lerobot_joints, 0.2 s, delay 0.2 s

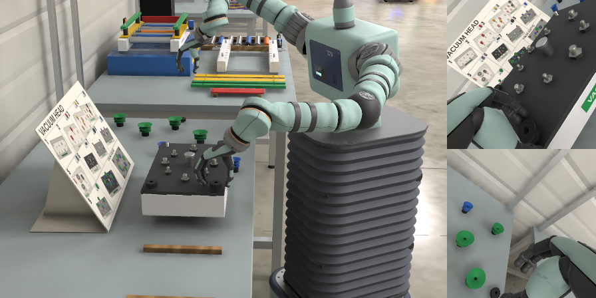R joints 125 80 -108 125 -138 108 -97, 471 -288 218, 0 0 -100, 64 -77 0, 38, tips 12 14 104, 20 64 106, 6 65 105. L joints 65 64 -39 58 118 -78 -15, 639 400 123, 0 0 -100, -80 60 0, 43, tips 13 -12 104, 20 -67 106, 6 -67 105. Torso joints 216. Base. Camera 1134 1682 750, -35 -86 -37, -93 37 0
{"right_j1.pos": 125.2, "right_j2.pos": 80.1, "right_j3.pos": -108.2, "right_j4.pos": 124.8, "right_j5.pos": -137.7, "right_j6.pos": 107.8, "right_j7.pos": -97.4, "right_grip.pos": 47, "right_thumb_x.pos": 12.5, "right_thumb_y.pos": 14.1, "right_thumb_z.pos": 104.4, "right_index_x.pos": 20.0, "right_index_y.pos": 64.1, "right_index_z.pos": 105.7, "right_middle_x.pos": 5.9, "right_middle_y.pos": 65.1, "right_middle_z.pos": 105.2, "left_j1.pos": 64.8, "left_j2.pos": 64.4, "left_j3.pos": -39.2, "left_j4.pos": 58.2, "left_j5.pos": 118.5, "left_j6.pos": -78.0, "left_j7.pos": -14.7, "left_grip.pos": 53, "left_thumb_x.pos": 13.1, "left_thumb_y.pos": -11.7, "left_thumb_z.pos": 104.5, "left_index_x.pos": 19.8, "left_index_y.pos": -67.1, "left_index_z.pos": 105.5, "left_middle_x.pos": 5.7, "left_middle_y.pos": -67.0, "left_middle_z.pos": 105.3, "t1.pos": 216.2, "forward.pos": 0.0, "left.pos": 0.0, "turn_left.pos": 0.0}

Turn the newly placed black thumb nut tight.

{"right_j1.pos": 125.4, "right_j2.pos": 80.2, "right_j3.pos": -108.2, "right_j4.pos": 124.9, "right_j5.pos": -137.7, "right_j6.pos": 107.9, "right_j7.pos": -97.5, "right_grip.pos": 47, "right_thumb_x.pos": 12.7, "right_thumb_y.pos": 14.1, "right_thumb_z.pos": 104.4, "right_index_x.pos": 19.9, "right_index_y.pos": 64.0, "right_index_z.pos": 105.7, "right_middle_x.pos": 5.9, "right_middle_y.pos": 65.0, "right_middle_z.pos": 105.2, "left_j1.pos": 62.9, "left_j2.pos": 68.2, "left_j3.pos": -40.9, "left_j4.pos": 63.8, "left_j5.pos": 120.0, "left_j6.pos": -75.5, "left_j7.pos": -13.4, "left_grip.pos": 53, "left_thumb_x.pos": 13.8, "left_thumb_y.pos": -12.0, "left_thumb_z.pos": 104.5, "left_index_x.pos": 19.8, "left_index_y.pos": -67.4, "left_index_z.pos": 105.6, "left_middle_x.pos": 5.7, "left_middle_y.pos": -66.8, "left_middle_z.pos": 105.3, "t1.pos": 215.6, "forward.pos": 0.0, "left.pos": 0.0, "turn_left.pos": 0.0}
